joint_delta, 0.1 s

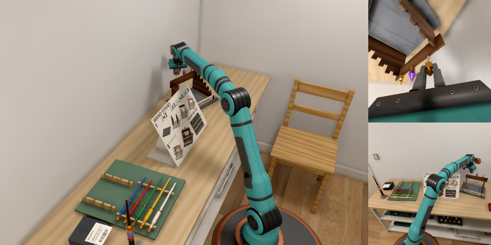R joints 34 29 62 -9 63 19, 851 -577 970, 29 -36 -89, 78 63 0, 17. Camera -17 1121 2004, 34 -72 -60, -90 -44 2

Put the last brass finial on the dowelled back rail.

R500500505499495501483
